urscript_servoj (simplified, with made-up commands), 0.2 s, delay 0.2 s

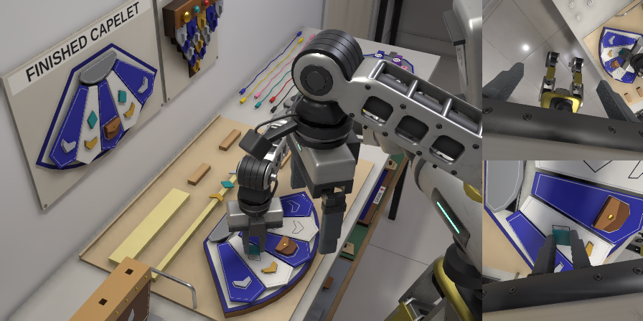R joints 62 54 -64 116 -103 99 153, 391 -223 890, 0 0 -100, -100 9 0, 22. L joints 157 10 -129 63 -25 108 -141, 393 95 1299, 0 0 -100, 0 -100 0, 110. Torso joints 383. Base. Camera 587 583 1800, -16 -76 -63, -98 21 0
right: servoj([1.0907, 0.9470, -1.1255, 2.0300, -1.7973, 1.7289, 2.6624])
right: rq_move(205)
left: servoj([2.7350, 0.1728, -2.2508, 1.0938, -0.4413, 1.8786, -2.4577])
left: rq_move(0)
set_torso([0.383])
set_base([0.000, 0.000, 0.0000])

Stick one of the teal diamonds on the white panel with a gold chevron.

right: servoj([1.0708, 0.9454, -1.1368, 2.0317, -1.8272, 1.7063, 2.6639])
right: rq_move(227)
